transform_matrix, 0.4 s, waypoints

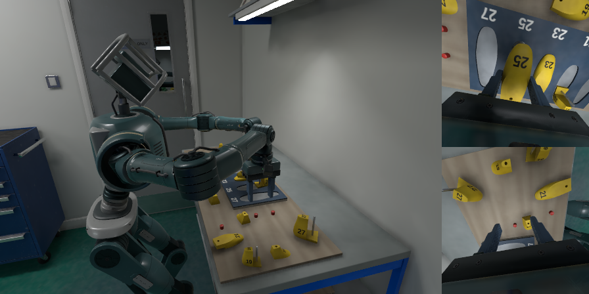R 440 -286 146, 0 0 -100, -100 -5 0, 61. L 507 -26 100, -1 -1 -100, 1 100 -1, 52. Base. Camera 161 -929 579, 22 91 -35, 97 -24 -4
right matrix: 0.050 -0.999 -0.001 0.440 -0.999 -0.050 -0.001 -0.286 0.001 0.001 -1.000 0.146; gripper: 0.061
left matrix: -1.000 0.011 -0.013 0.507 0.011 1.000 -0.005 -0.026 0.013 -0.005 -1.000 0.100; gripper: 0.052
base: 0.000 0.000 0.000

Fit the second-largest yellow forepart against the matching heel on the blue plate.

right matrix: 0.050 -0.999 0.000 0.440 -0.999 -0.050 -0.001 -0.286 0.001 0.000 -1.000 0.146
left matrix: -1.000 0.011 -0.012 0.506 0.011 1.000 -0.006 -0.027 0.012 -0.006 -1.000 0.087; gripper: 0.041
